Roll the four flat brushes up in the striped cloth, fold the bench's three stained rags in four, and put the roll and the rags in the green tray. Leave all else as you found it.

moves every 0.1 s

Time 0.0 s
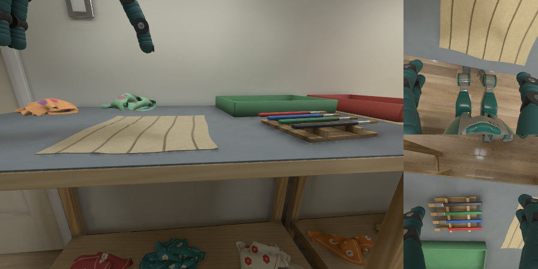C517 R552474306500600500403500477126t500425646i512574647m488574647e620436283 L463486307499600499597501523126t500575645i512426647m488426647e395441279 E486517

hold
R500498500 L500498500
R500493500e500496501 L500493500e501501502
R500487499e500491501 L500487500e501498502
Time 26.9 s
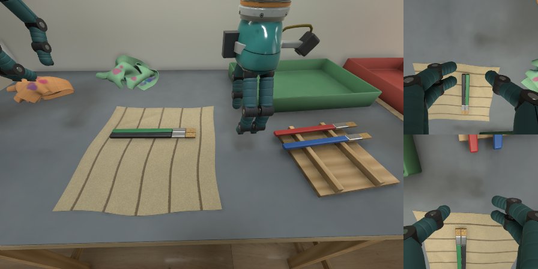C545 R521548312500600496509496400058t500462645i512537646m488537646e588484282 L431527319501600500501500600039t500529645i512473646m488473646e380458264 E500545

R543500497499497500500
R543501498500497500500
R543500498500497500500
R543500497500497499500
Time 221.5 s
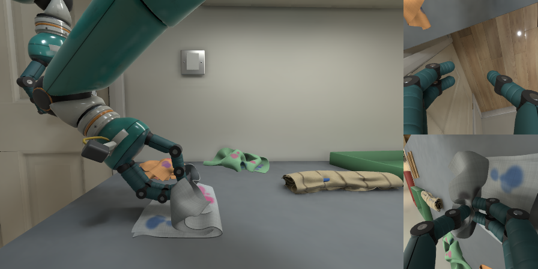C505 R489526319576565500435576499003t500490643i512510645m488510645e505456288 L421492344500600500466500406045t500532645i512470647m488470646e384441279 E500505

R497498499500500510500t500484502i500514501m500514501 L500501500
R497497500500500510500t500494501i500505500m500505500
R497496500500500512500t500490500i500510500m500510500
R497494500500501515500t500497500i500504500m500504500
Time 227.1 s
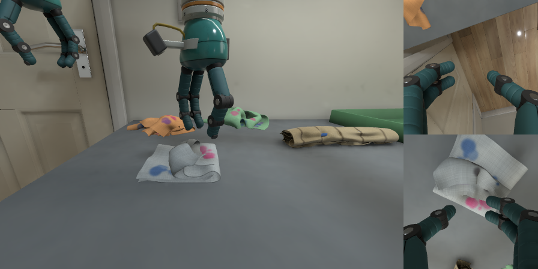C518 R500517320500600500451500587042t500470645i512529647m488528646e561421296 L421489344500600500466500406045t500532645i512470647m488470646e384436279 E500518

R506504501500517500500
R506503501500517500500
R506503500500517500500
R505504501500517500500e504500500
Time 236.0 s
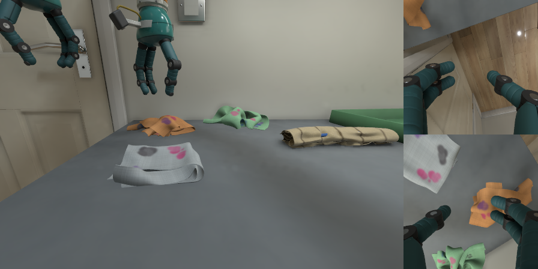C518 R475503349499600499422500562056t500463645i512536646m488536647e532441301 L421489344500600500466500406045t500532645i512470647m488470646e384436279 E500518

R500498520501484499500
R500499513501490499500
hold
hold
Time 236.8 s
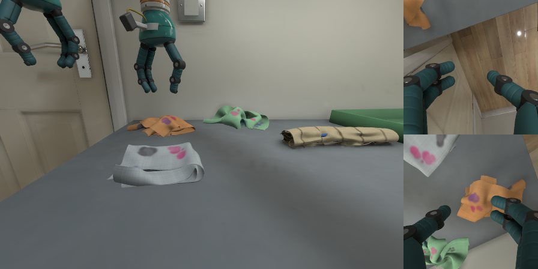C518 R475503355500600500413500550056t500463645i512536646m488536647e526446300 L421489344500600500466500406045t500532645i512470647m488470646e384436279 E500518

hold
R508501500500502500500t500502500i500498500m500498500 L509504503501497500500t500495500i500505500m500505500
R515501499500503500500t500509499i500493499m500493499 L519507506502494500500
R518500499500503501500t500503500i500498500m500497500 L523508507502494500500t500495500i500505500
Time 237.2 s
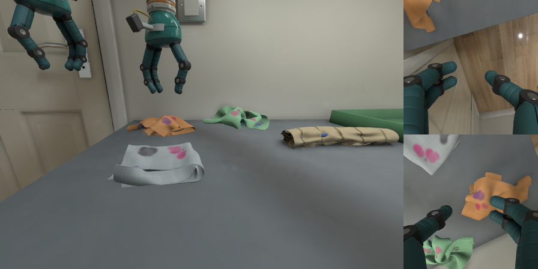C518 R480503355500600500415500552048t500467645i512533646m488533646e531444301 L426491345500600502471502404037t500528645i512473647m488474646e386436280 E500518

R518500499500503501500t500511498i500491499m500491499 L523508507502494500500t500495500i500504500m500504500
R517500499500504500500t500498501i500501501m500501501 L522508507502493500500t500495499i500504499m500503500
R517501499500504500500m500502500 L522508507502494499500t500498500i500502500
R517501499499503500500e517492501 L522508507502494499500t500494498i500506499m500505499
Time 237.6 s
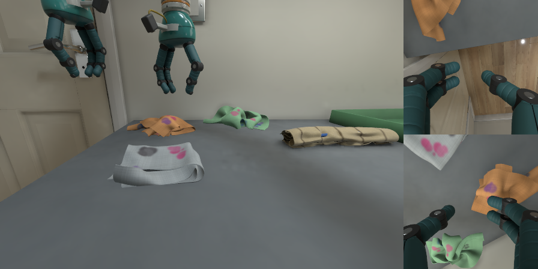C518 R487503354500600500418500557047t500468646i512532647m488532647e541440303 L436494349500600505480505402030t500524645i512477646m488477646e391437285 E500518

R518501499499503500500t500497500i500502500m500502500 L522508507502493500500t500501500i500499500m500499500
R517500499500503500500 L522508506502494500500i500499500m500500501
R518501499500504500500 L522508506502494499500m500499501
R518501499500504500500 L522507507502494499500t500501501
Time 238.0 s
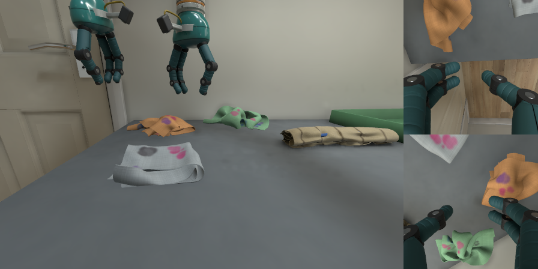C518 R495503354500600500421500561050t500466645i512533647m488533647e549437304 L446498351500600507490507401030t500524645i512477646m488477647e396438290 E500518

R517501499500503500500 L522507507502493500500e516498510
R517501498500503500500 L523508507502493500500
R518500498499504500500 L522508507502494500500
R517500499499504500500 L522508507502494499500
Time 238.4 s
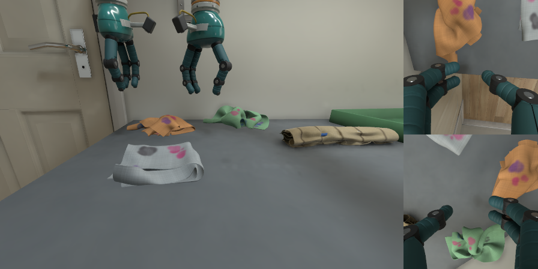C518 R502503353499600500424500565050t500466645i512533647m488533647e557436303 L455501355499599510500510401030t500524646i512477646m488477647e403438294 E500518

R517501499500503500500 L522508507502494499500
R517501499500503499500 L522508507502494500500
R517500499500503500500e513495498 L522508506502494500500
R517501499500503500500e514495497 L522508507502493500500
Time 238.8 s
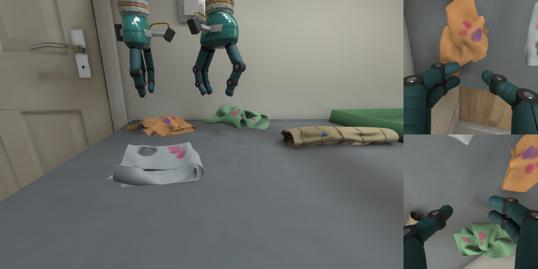C518 R510504353500600500427500569050t500466645i512533647m488533647e564435303 L465505358498599513510513401030t500524646i512477646m488477647e411439299 E500518

R516500499500503500500e513496497 L520507506502494499500
R510501500 L513505504501497499500
R503499500500501500500 L504501501500499500500
R500499500 L500500500
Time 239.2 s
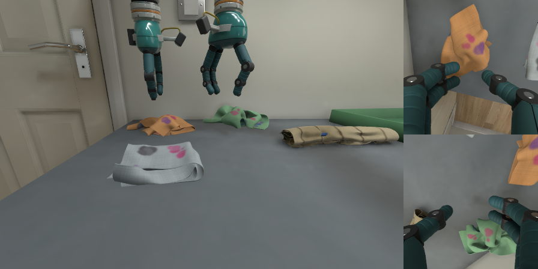C518 R514504353500600500429500570050t500466645i512533647m488533647e568433302 L470506359498599514514514402030t500524646i512477646m488477647e416440301 E500518

hold
L500501500
L502506499
L503511498501501500500
L504514497
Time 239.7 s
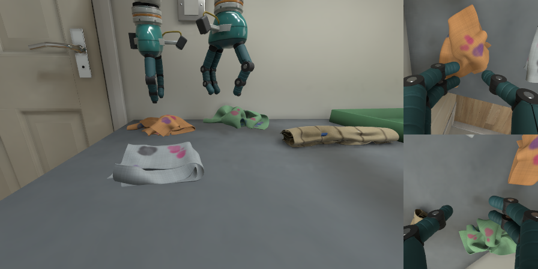C518 R514504353500600500429500570050t500466645i512533647m488533647e567433302 L470508359498599514514514402030t500524646i512477646m488477647e416441301 E500518

L504514497502501500500
L505514497502502500500
L505513497e502501501
L505514497501501500500
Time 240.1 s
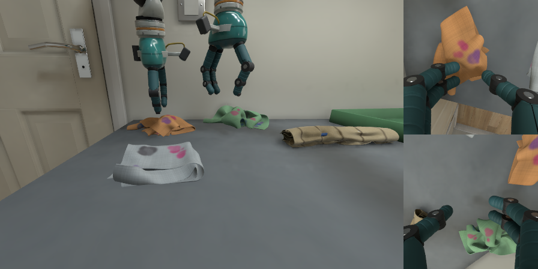C518 R513504353500600500429500570050t500466645i512533647m488533647e567433302 L472515357498599516512516402030t500524646i512477646m488477647e416443302 E500518

L504513497501501500500
L502513498
L501510500
L500509501
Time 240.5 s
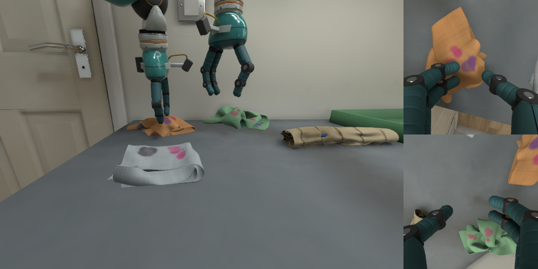C518 R514504353500600500429500570050t500466645i512533647m488533647e567433302 L474520356498598517511517402030t500524646i512477646m488477647e416445303 E500518

L500509500
L500510500
L500510500
L499509500
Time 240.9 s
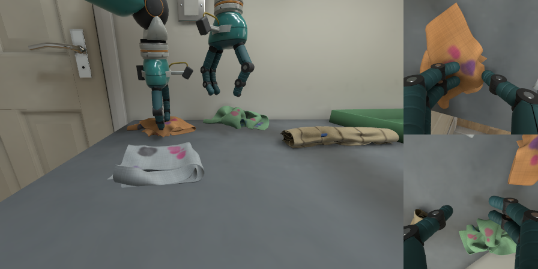C518 R513504353500600500429500570050t500466645i512533647m488533647e567433302 L474525357498599517511517402030t500524646i512477646m488477647e417447303 E500518

L500509500
L500510500
L500509500
L500505500
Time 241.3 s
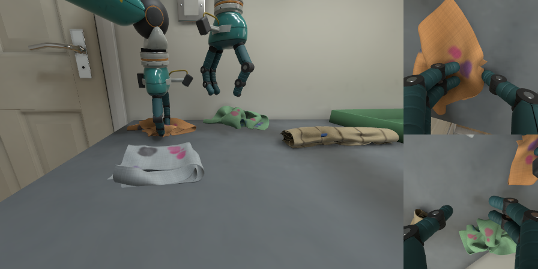C518 R513504353500600500429500570050t500466645i512533647m488533647e567433302 L473529356498599517511517402030t500524646i512477646m488477647e417449304 E500518

hold
hold
hold
L500500501t500497499i500501500m500502499
Lt500492498i500505499m500507498
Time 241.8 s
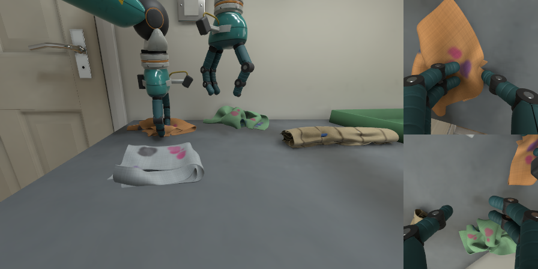C518 R514504353500600500429500570050t500466645i512533647m488533647e567433302 L473529357498598517511517402028t500523645i512477646m488478646e417449304 E500518

L500501501t500485495i500511497m500512496
L500501501t500480492i500516495m500516495
L500501501t500483493i500514496m500514496
L500501501t500488496i500511497m500511497
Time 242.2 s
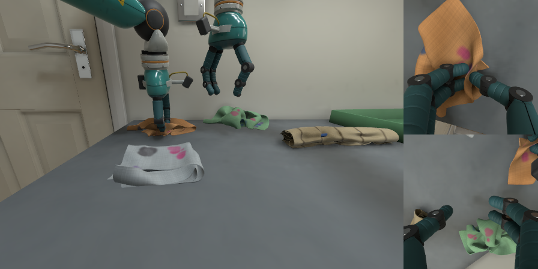C518 R514504353500600500429500570050t500466645i512533647m488533647e567433302 L473529357498598517511517402000t500507640i512490643m488491643e417450304 E500518

L499501501t500495499i500506499m500506499
L499501501t500498500i500503500m500503500
Lt500500502i500501501m500502501
Lt500502502i500499501m500500501
Lt500503502i500498501
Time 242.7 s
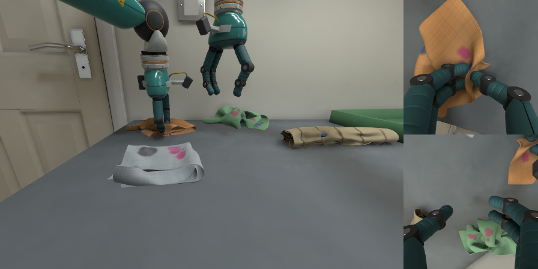C518 R513504353500600500429500570050t500466645i512533647m488533647e567433302 L473529357498598517511517402001t500508642i512490645m488491645e417450304 E500518

Lt500503502i500499501m500500501
Lt500503502i500498501m500499501
hold
Li500499501
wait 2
Lt500494498i500505499m500504499
Lt500487494i500510496m500510496
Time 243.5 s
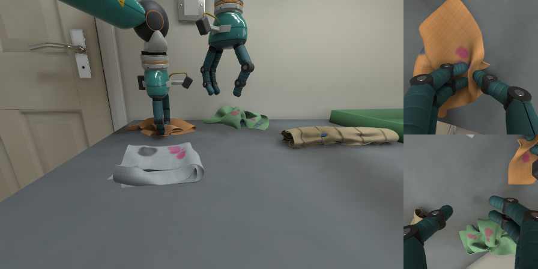C518 R513504353500600500429500570050t500466645i512533647m488533647e567433302 L473529357498598517511517402004t500511644i512489646m488490645e417450304 E500518

Lt500482491i500514494m500514494
Li500513494m500514494
Lt500485492
Lt500485492
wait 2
L500495501498500500500
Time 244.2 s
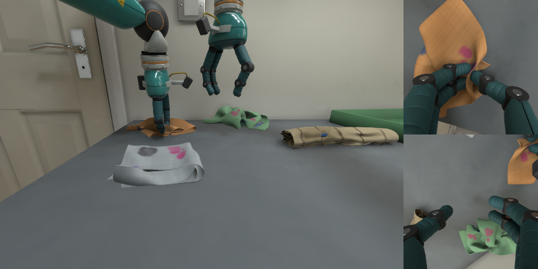C518 R513504353500600500429500570050t500466645i512533647m488533647e567433302 L473529357498598517511517402000t500507643i512492645m488492645e417450304 E500518

L500490502496500500500
L499487502496500500500
L499487502496500499500
L499487502495500499500
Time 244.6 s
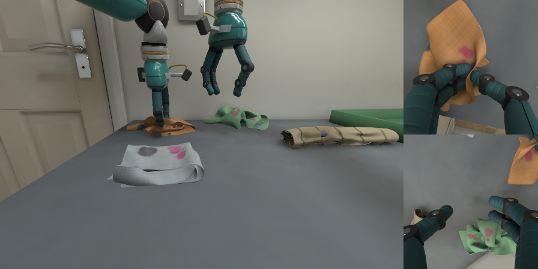C518 R513504353500600500429500570050t500466645i512533647m488533647e567433302 L473524358499599512511512401000t500507643i512492645m488493645e418449304 E500518

L499488502495501500500
L498487503497503500500
L497485504498505500500
L495485505498506500500
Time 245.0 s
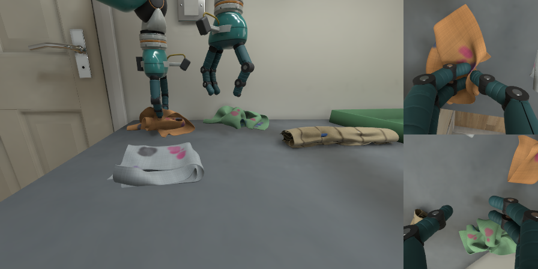C518 R513504353500600500429500570050t500466645i512533647m488533647e567433302 L472518359499600506507506400000t500507643i512492645m488493645e419448304 E500518

L495485505498506500500
L496485505499506500500
L496485506499506500500
L496485506498506500500
